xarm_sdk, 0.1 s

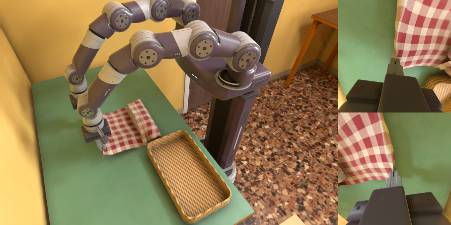R 581 -119 68, 0 0 -100, 100 1 0, 2. L 569 80 66, 0 -1 -100, -100 -1 0, 2. Base. Camera 563 692 799, -31 -64 -70, -90 43 0
right.set_servo_cartesian([581.2, -119.3, 67.7, 179.7, 0.2, 90.3])
right.set_gripper_position(19)
left.set_servo_cartesian([569.2, 80.1, 66.2, -179.8, -0.3, -89.4])
left.set_gripper_position(20)
base.move(0.0, 0.0, 0.0)

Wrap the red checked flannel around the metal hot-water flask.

right.set_servo_cartesian([569.5, -120.7, 104.5, 180.1, 0.3, 90.3])
right.set_gripper_position(0)
left.set_servo_cartesian([557.6, 78.7, 100.9, -180.0, -0.3, -89.4])
left.set_gripper_position(40)
base.move(0.2, 0.2, 0.0)
